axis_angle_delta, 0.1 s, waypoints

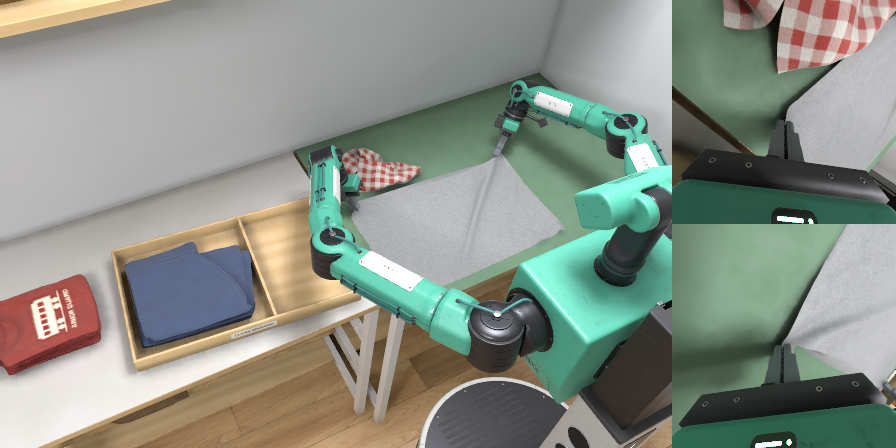R 745 -336 802, -18 38 -91, -65 64 40, 2. L 731 196 803, -18 -39 -90, -66 -64 41, 2. Base. Camera -319 820 2166, 57 -30 -76, -45 -89 3

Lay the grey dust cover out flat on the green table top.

right position: -0.1 -0.1 0.0; rotation: -0.84 0.13 -0.52 0.1; gripper: 2.0
left position: 0.0 0.0 0.0; rotation: 0.77 -0.23 -0.60 0.1; gripper: 2.0
base: 0.0 0.0 0.0
